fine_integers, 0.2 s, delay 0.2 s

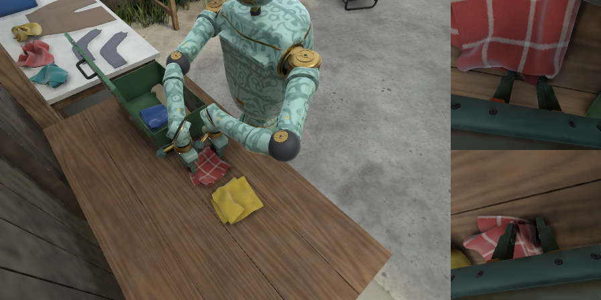R 529 140 16, 1 11 -99, 0 -99 -11, 34. L 400 142 14, -1 1 -100, 0 -100 -1, 35. Base. Camera 731 662 863, -35 -48 -81, -79 61 -2
52866,14008,1621,-30358,0,-108,3399,39967,14238,1446,-31280,-33,78,3456,0,0,0

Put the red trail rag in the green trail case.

52942,14870,1242,-30361,1,-101,2347,39933,15094,1203,-31337,-24,116,2407,0,22,1
